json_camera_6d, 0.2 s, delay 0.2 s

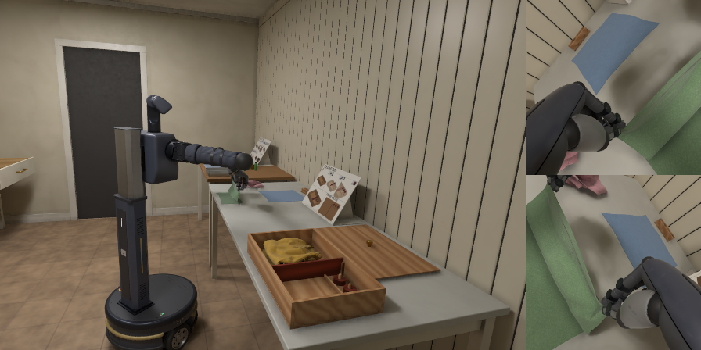R -151 84 2017, -4 98 20, 62 -14 77, 0, tips 16 42 125, 22 51 126, 6 53 126, -13 47 122, -28 49 109. L -212 34 2239, -4 98 21, -100 -3 -1, 0, tips 14 -49 122, 23 -53 126, 2 -47 124, -12 -47 122, -28 -49 109. Base. Camera 605, 4 -98 -21
{"right": {"position": [-0.151, 0.084, 2.017], "rotation": [-0.782, -0.157, 0.603, 0.622, -0.137, 0.771], "gripper": 0.000, "thumb": [0.016, 0.042, 0.125], "index": [0.022, 0.051, 0.126], "middle": [0.006, 0.053, 0.126], "ring": [-0.013, 0.047, 0.122], "little": [-0.028, 0.049, 0.109]}, "left": {"position": [-0.212, 0.034, 2.239], "rotation": [0.000, 0.206, -0.979, -0.999, -0.034, -0.007], "gripper": 0.000, "thumb": [0.014, -0.049, 0.122], "index": [0.023, -0.053, 0.126], "middle": [0.002, -0.047, 0.124], "ring": [-0.012, -0.047, 0.122], "little": [-0.028, -0.049, 0.109]}, "base": [0.000, 0.000, 0.000]}

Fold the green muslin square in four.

{"right": {"position": [-0.115, 0.071, 2.022], "rotation": [-0.808, -0.147, 0.570, 0.588, -0.150, 0.795], "gripper": 0.000, "thumb": [0.020, 0.080, 0.103], "index": [0.018, 0.029, 0.115], "middle": [0.005, 0.041, 0.119], "ring": [-0.013, 0.047, 0.122], "little": [-0.028, 0.050, 0.109]}, "left": {"position": [-0.179, 0.021, 2.249], "rotation": [-0.023, 0.209, -0.978, -0.999, -0.045, 0.014], "gripper": 0.000, "thumb": [0.020, -0.080, 0.103], "index": [0.018, -0.028, 0.115], "middle": [0.004, -0.040, 0.120], "ring": [-0.012, -0.048, 0.122], "little": [-0.028, -0.049, 0.109]}, "base": [0.000, 0.000, 0.000]}
